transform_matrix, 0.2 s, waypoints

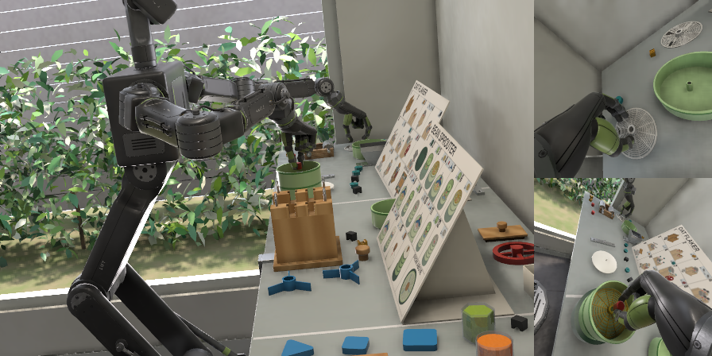R 412 -122 141, 0 0 -100, 50 87 0, 6, tips 15 31 124, 16 60 126, 7 45 62, -10 43 56, -22 42 51. L 606 566 38, -1 0 -100, -98 -17 1, 34, tips 15 -23 124, 23 -71 126, 6 -71 125, -10 -40 66, -21 -39 59. Base. Camera 487 -1898 583, -9 96 -26, 99 6 -13
right matrix: -0.868 0.497 -0.003 0.412 0.497 0.868 0.004 -0.122 0.004 0.002 -1.000 0.141; gripper: 0.006; thumb: 0.015 0.031 0.124; index: 0.016 0.060 0.126; middle: 0.007 0.045 0.062; ring: -0.010 0.043 0.056; little: -0.022 0.042 0.051
left matrix: 0.174 -0.985 -0.009 0.606 -0.985 -0.174 -0.003 0.566 0.002 0.010 -1.000 0.038; gripper: 0.034; thumb: 0.015 -0.023 0.124; index: 0.023 -0.071 0.126; middle: 0.006 -0.071 0.125; ring: -0.010 -0.040 0.066; little: -0.021 -0.039 0.059
base: 0.000 0.000 0.000

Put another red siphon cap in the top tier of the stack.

right matrix: -0.861 0.509 -0.007 0.412 0.509 0.861 0.001 -0.122 0.006 -0.003 -1.000 0.125; gripper: 0.000; thumb: 0.015 0.042 0.121; index: 0.017 0.047 0.122; ring: -0.010 0.042 0.056; little: -0.021 0.040 0.052
left matrix: 0.168 -0.986 -0.007 0.604 -0.986 -0.168 -0.006 0.566 0.004 0.007 -1.000 0.014; middle: 0.006 -0.072 0.125; ring: -0.010 -0.040 0.065; little: -0.021 -0.039 0.060
